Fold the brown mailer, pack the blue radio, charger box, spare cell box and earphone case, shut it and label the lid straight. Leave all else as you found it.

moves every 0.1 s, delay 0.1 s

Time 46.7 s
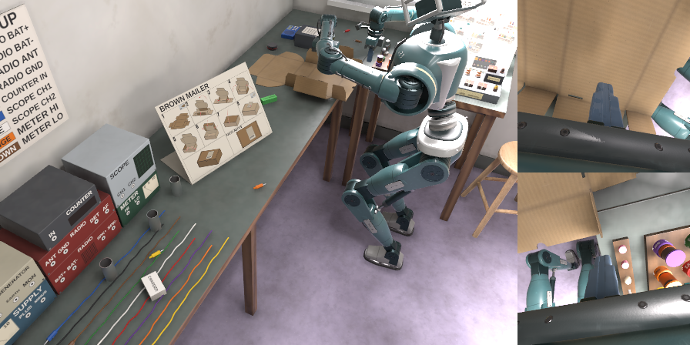C544 R627753699500600500546500589000e690713738 L569754682500600500591500458000e563701608

L500501500
hold
hold
hold
R500509500 L500506500500500500540
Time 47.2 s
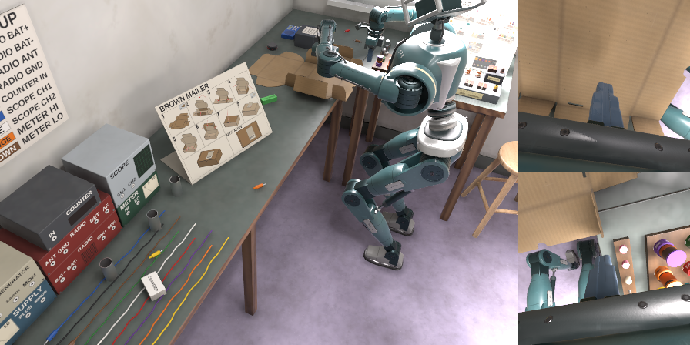C544 R627753699499600500546501589000e690713738 L569758682500600500589500454000e563703608

R501517501 L500512500500500500540
R501521501 L500515500500500500540
R501521500 L501514500501500500540e499504499
R500521500 L501514500500500500540
R500520500 L500514500500500500540
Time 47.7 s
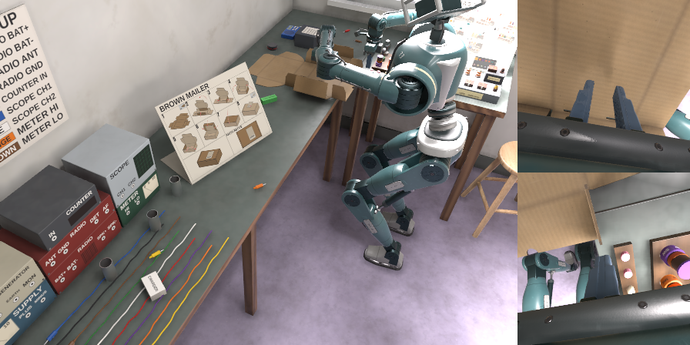C544 R627762699500600500546501589000e692714737 L570764682500600500589500454033e563706608

R500520501 L500514500500500500535
R500519500 L500515500
R500512500 L500520501
R499505500 L501524501
R496500502 L500517500
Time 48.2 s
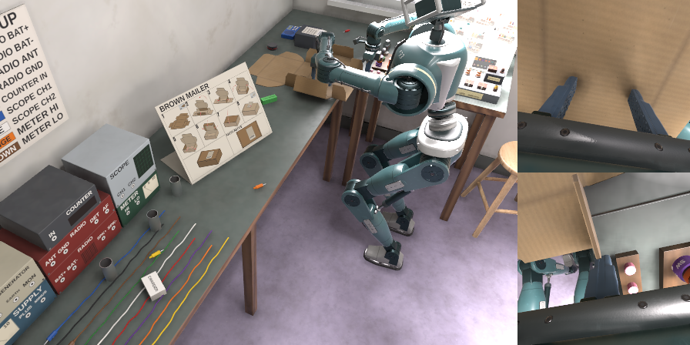C544 R627770699500600500545501589000e693717737 L570772682500600500589500454072e563710608

R492498504 L500515500
R492491505
R494484504
R493481504
R491481505
